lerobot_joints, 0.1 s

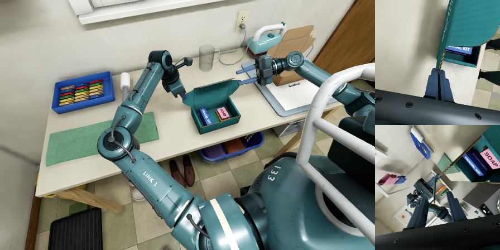R joints 64 52 -57 94 134 -51 59, 524 -106 209, 18 95 -24, -51 -12 -85, 36. L joints 97 33 -87 73 109 -85 -50, 558 134 157, 0 -35 -94, -100 1 0, 2. Torso joints 361. Base. Camera 74 274 705, 52 -16 -84, -33 -94 -2
{"right_j1.pos": 64.3, "right_j2.pos": 51.9, "right_j3.pos": -56.9, "right_j4.pos": 94.5, "right_j5.pos": 134.1, "right_j6.pos": -50.5, "right_j7.pos": 58.9, "right_grip.pos": 33, "left_j1.pos": 96.6, "left_j2.pos": 33.3, "left_j3.pos": -86.7, "left_j4.pos": 73.2, "left_j5.pos": 108.6, "left_j6.pos": -84.9, "left_j7.pos": -49.8, "left_grip.pos": 2, "t1.pos": 360.9, "forward.pos": 0.0, "left.pos": 0.0, "turn_left.pos": 0.0}

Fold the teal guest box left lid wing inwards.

{"right_j1.pos": 67.4, "right_j2.pos": 47.7, "right_j3.pos": -56.3, "right_j4.pos": 86.7, "right_j5.pos": 134.0, "right_j6.pos": -63.0, "right_j7.pos": 45.4, "right_grip.pos": 33, "left_j1.pos": 96.7, "left_j2.pos": 33.2, "left_j3.pos": -86.7, "left_j4.pos": 73.1, "left_j5.pos": 108.7, "left_j6.pos": -85.0, "left_j7.pos": -49.8, "left_grip.pos": 0, "t1.pos": 360.1, "forward.pos": 0.1, "left.pos": -0.2, "turn_left.pos": 0.0}
